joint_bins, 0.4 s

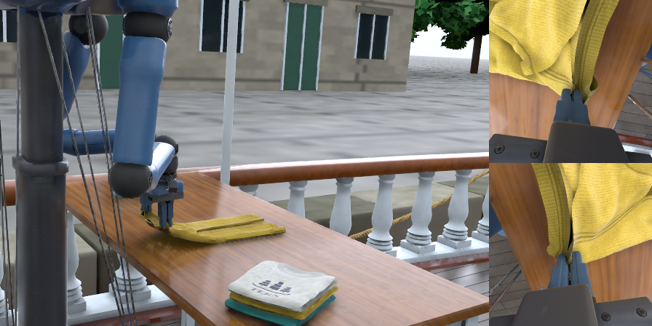R joints -51 -24 124 -2 -98 -39, 222 -57 83, 5 0 -100, 100 -1 5, 7. L joints -41 -28 126 -2 -96 -50, 229 96 83, 5 0 -100, -100 1 -5, 2. Torso joints 771. Base. Camera -525 -1586 612, 54 82 -20, 84 -54 6

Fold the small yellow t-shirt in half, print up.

126 129 156 125 102 128 19 125 129 156 125 101 130 2 128 128 128 128
